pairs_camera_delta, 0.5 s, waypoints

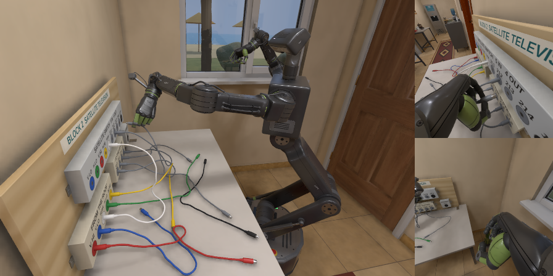R 179 -442 1258, -25 96 -10, -91 -20 36, 10, tips 17 29 106, 17 64 108, 6 43 74, -10 40 66, -22 39 60. L -308 -48 875, -51 80 31, -19 -45 87, 0, tips 18 -36 106, 19 -57 107, 7 -45 62, -10 -43 55, -22 -42 50. Base. Camera 574, 3 -89 -45

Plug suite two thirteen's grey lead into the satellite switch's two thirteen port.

R: position x=+1 y=+0 z=-1 rotation rx=-0.3 ry=-0.1 rz=+0.0 grip=+1 thumb thumb_x=+0 thumb_y=+0 thumb_z=+0 index index_x=+0 index_y=+0 index_z=+0 middle middle_x=+0 middle_y=+0 middle_z=-1 ring ring_x=+0 ring_y=+0 ring_z=+0 little little_x=+0 little_y=+0 little_z=+0 | L: position x=-27 y=+9 z=-3 rotation rx=+0.0 ry=+0.0 rz=+0.2 grip=-1 thumb thumb_x=+2 thumb_y=-12 thumb_z=-6 index index_x=+2 index_y=+11 index_z=-6 middle middle_x=+0 middle_y=+1 middle_z=+0 ring ring_x=+0 ring_y=+0 ring_z=+1 little little_x=+1 little_y=+2 little_z=+2 | base forward=+0 left=+0 turn_left=+0.0
